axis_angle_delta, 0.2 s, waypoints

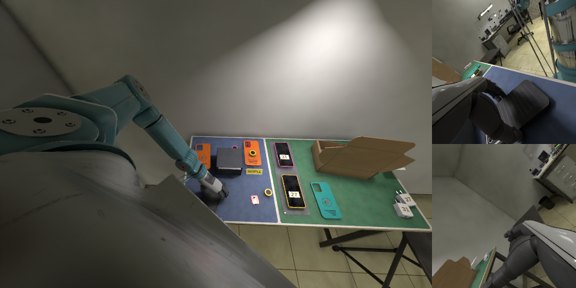R 202 -508 103, 81 57 11, 58 -81 -11, 96, tips 15 -12 123, 21 106 124, 4 106 125. L 277 244 16, -1 -2 -100, -36 93 -2, 71, tips 15 -2 124, 21 -88 126, 4 -89 125. Base. Head 42 52. Camera 80 50 728, 46 41 -79, 67 -74 0

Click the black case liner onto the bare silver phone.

right position: 0.0 0.0 0.0
left position: 0.0 0.0 0.0; rotation: 0.94 0.31 -0.12 0.1; gripper: 7.7; thumb: 0.0 0.3 0.0; index: 0.0 -0.3 0.0; middle: 0.0 -0.3 0.0
base: 0.0 0.0 0.0
